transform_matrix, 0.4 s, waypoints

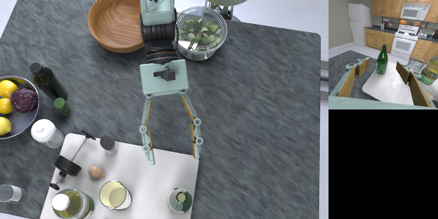R 899 -88 172, 88 30 -36, 32 -95 0, 105. Camera 1081 -74 979, -35 -7 -94, -18 98 -1
matrix: 0.345 0.318 0.883 0.899 0.118 -0.948 0.296 -0.088 0.931 0.002 -0.365 0.172; gripper: 0.105

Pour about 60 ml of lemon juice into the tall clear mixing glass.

matrix: 0.396 0.328 0.858 0.886 0.142 -0.945 0.296 -0.092 0.907 0.005 -0.420 0.205
